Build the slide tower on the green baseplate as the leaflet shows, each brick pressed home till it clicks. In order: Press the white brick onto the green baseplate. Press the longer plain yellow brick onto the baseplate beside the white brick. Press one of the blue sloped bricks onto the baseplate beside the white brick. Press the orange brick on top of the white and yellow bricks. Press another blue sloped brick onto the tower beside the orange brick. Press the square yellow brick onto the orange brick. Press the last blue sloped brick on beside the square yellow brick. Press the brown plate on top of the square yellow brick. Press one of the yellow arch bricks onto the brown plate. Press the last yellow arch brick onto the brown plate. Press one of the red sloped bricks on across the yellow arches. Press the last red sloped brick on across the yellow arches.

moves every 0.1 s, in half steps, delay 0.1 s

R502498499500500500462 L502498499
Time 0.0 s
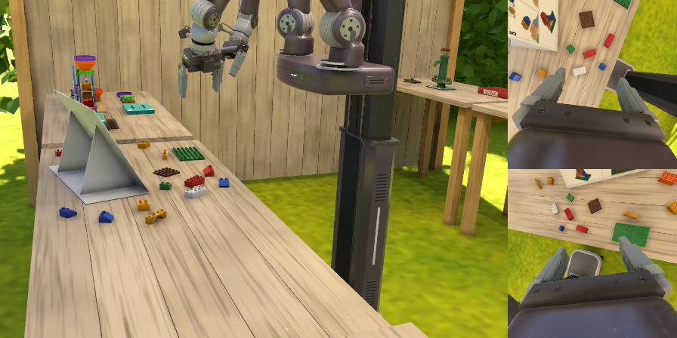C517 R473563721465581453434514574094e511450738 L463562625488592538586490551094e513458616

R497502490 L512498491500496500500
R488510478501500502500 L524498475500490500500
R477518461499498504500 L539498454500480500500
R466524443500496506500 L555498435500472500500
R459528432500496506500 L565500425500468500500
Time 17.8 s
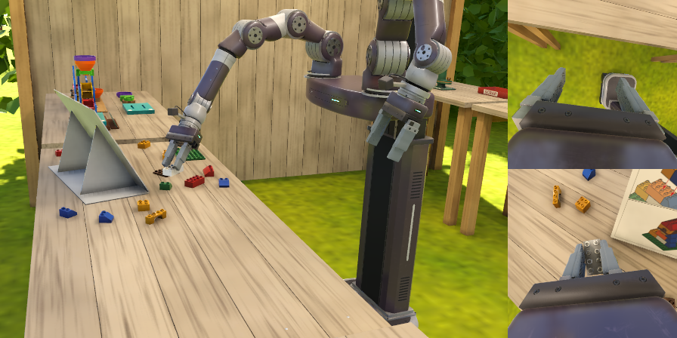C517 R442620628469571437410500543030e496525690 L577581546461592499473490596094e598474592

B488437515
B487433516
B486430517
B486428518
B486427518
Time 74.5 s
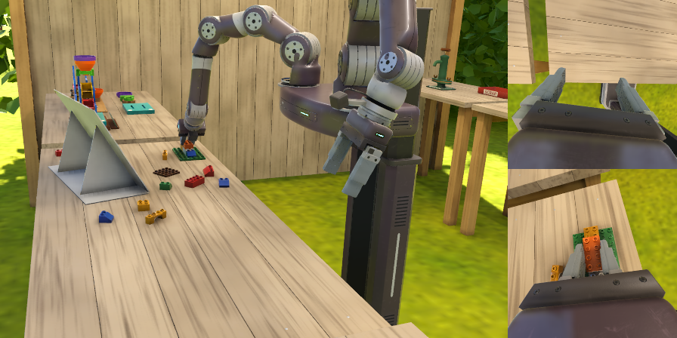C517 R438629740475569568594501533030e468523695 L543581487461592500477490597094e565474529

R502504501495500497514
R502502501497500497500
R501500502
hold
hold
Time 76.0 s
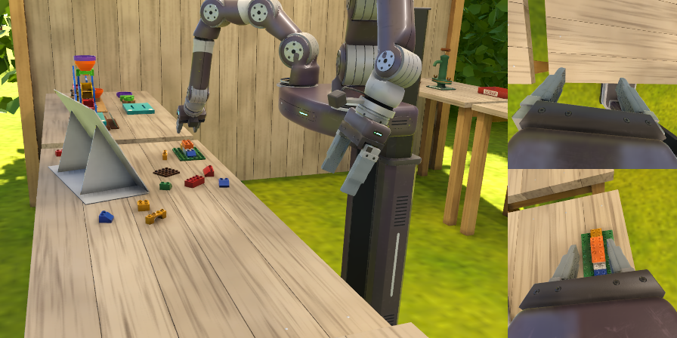C517 R438614733472570566592501538056e471509691 L543581487461592500477490597094e566474529

R506462393499478498500e537462424 Le499500496
R505468389499476498500e539468423 Le499500496
R505472387498474501500e534470425
R502476385498474501500e533474429 Le499500498
R500480386498472499500e529476430
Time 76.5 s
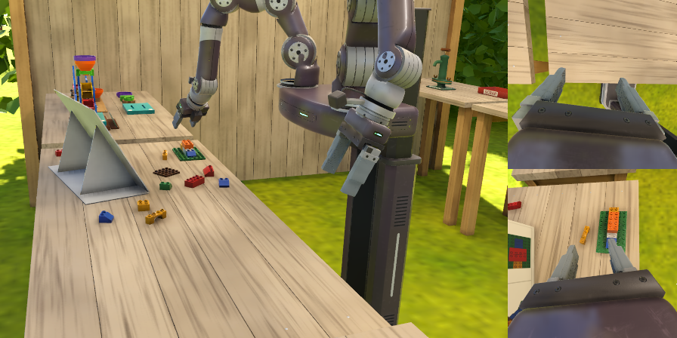C517 R440605707460570560584500555056e479498672 L543581487461592500477490597094e566474529

R496482385499472498500e532482433 Le499498496
R494486384499472498500e541490437 Le499500496
R489488383498470499500
R485490382498470501500
R479494383498470501500
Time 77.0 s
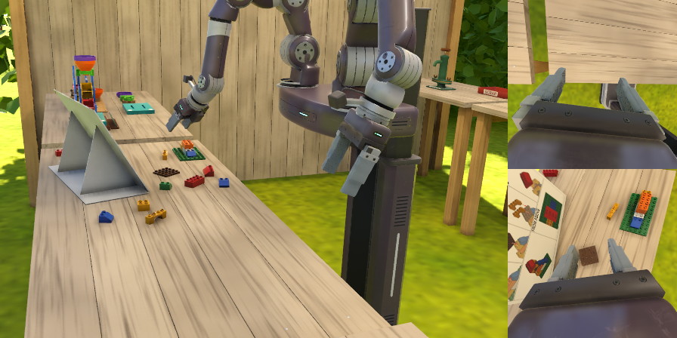C517 R438600674446570546565500576056e488494655 L543581487461592500477490597094e565473528

R475498384498472499500
R473500383498472499500
R473504383499472498500
R471506386500472500500
R469508386498474501500
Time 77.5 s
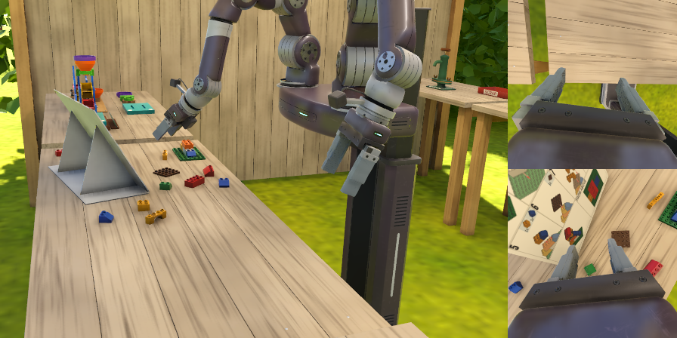C517 R432600644437571532545499589056e490494640 L543581487461592500477490597094e566473528

R469510386498474501500
R469512386498474501500
R469512386498474499500
R469514386498476499500
R469516386498476501500
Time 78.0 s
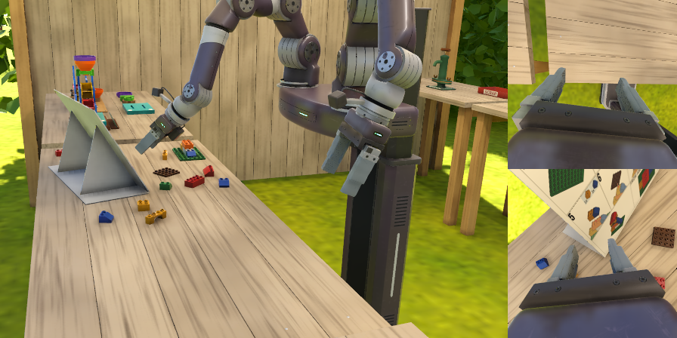C517 R424603614432571518525499597056e488501627 L543581487461592500477490597094e566473528

R470520388498476501500
R472522389498478501500
R472526389498478501500
R473530391498478501500
R472540398498480501500
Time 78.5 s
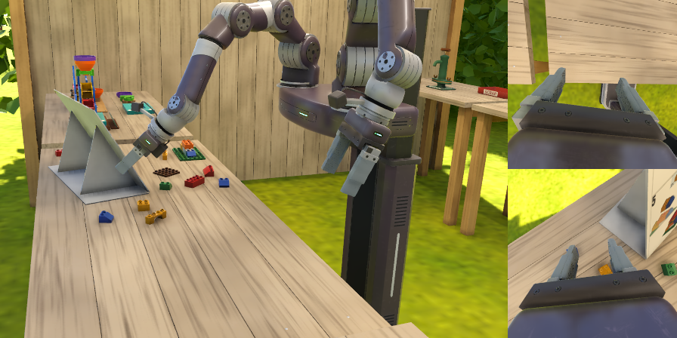C517 R416609585430571504506499600056e486512615 L543581487461592500477490597094e566473529

R474548412498482501500
R476550440498486501500
R481544468
R489526489
R497508497
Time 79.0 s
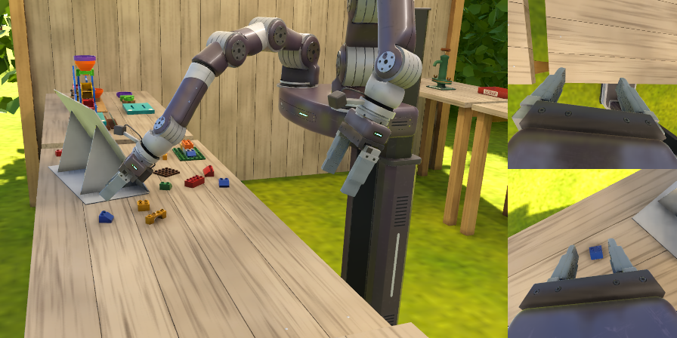C517 R410621568430572497495500600056e483531608 L542581487461592500477490597094e566473529

hold
hold
hold
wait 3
R493518506
R486538508
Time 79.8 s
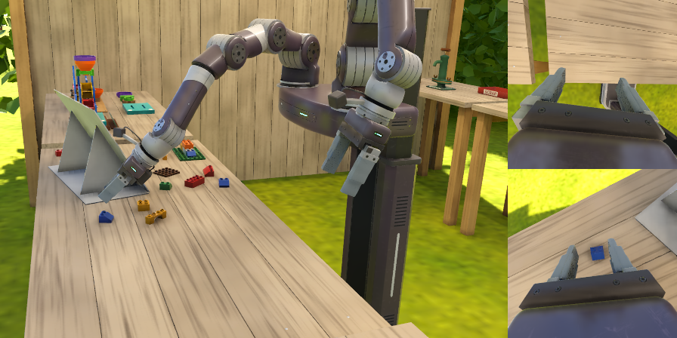C517 R410622568430571496494500600056e483533608 L543581487461592500477490597094e566473529

R488550507500502500500
R493550506
R499544504
R501532502
R502516501
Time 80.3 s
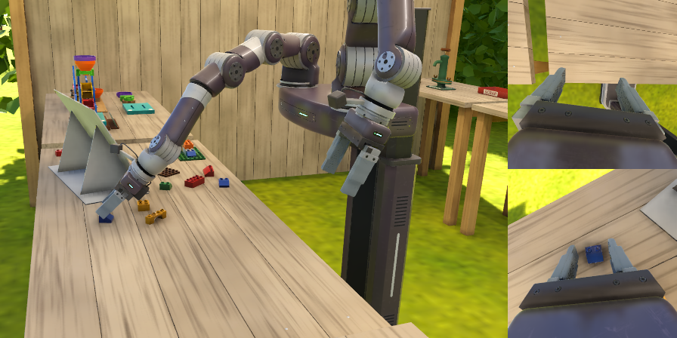C517 R407633569430572497496500600056e482546609 L542581487461592500477490597094e566473529

R501504502
hold
hold
R501496502500500500460
R502496501500500500460
